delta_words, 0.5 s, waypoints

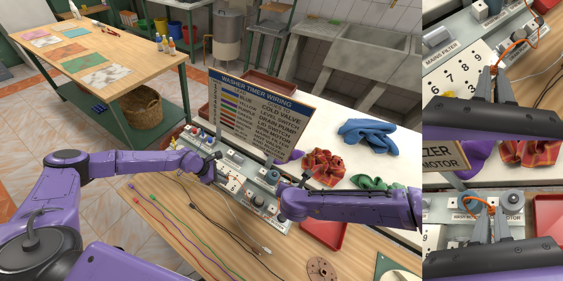R 304 658 324, 32 73 61, 89 0 -46, 12. L 55 690 376, 68 73 3, 4 0 -100, 12. Base. Camera 802, 0 76 65, 100 0 0

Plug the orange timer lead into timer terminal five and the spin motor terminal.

R right 10 down 10 away 15 tipaway 0 close 12 L right 20 down 10 tipaway 0 close 12 B500500500
